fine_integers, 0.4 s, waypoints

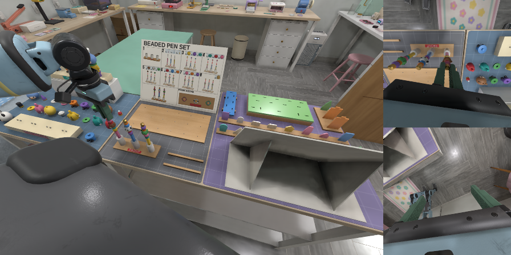R 390 -467 352, 0 0 -100, 0 -100 0, 110. L 364 477 161, -1 -1 -100, -3 100 -1, 11. Base. Head 30 48. Camera 183 39 518, 58 33 -74, 50 -87 0
38951,-46707,35206,-31408,-4,6,11000,36406,47738,16082,469,-31279,94,1139,0,0,0,5212,8390

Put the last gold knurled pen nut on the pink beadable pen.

38933,-46684,35223,-31417,-1,-6,11000,36314,47707,16113,534,-31277,109,1839,3,8,0,5188,8386
